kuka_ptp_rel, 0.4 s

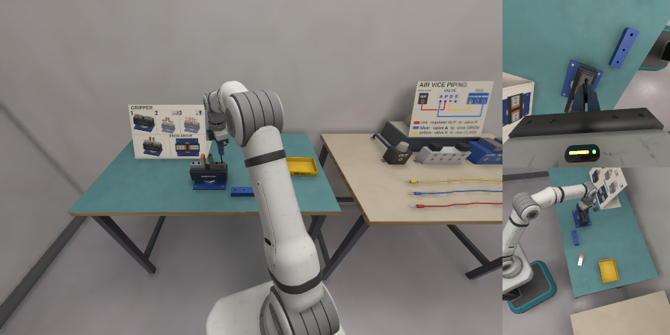R joints -6 35 77 0 68 -92, 673 67 184, 0 1 -100, -99 -14 0, 4. Torso joints 490. Base. Head -17 41. Camera 4 126 669, 72 -21 -66, -29 -96 0

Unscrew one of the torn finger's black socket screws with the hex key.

PTP_REL {A1 -0.05, A2 0.49, A3 -0.86, A4 0.00, A5 0.64, A6 -46.98}
GRIP(0.3)
